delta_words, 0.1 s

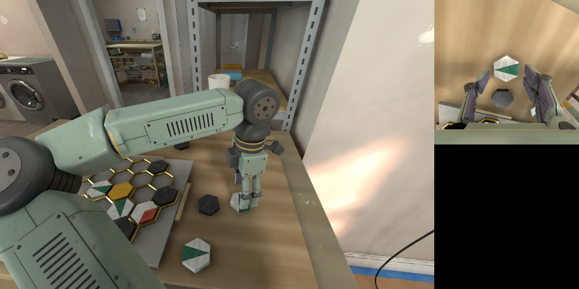R 70 364 313, 0 100 0, 22 0 -98, 68. Base. Head 8 35. Camera 432, 0 57 82, 100 0 0

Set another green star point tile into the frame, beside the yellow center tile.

R down 4 tipaway 0 B500500500
